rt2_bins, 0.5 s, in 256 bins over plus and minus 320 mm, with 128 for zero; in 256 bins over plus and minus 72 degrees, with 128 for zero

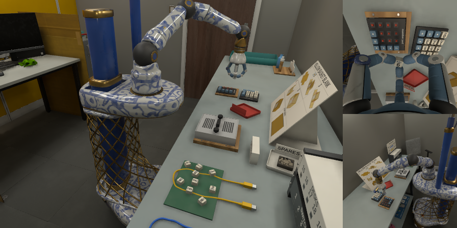R 446 384 109, 0 0 -100, 87 -50 0, 18, tips 0 -18 132, 15 8 132, -14 7 132. Base. Camera 492 -889 521, -28 83 -48, 94 33 2

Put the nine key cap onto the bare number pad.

0 125 132 128 129 128 221 249 128 128 128 128 128 128 128 129 129 128 128 128
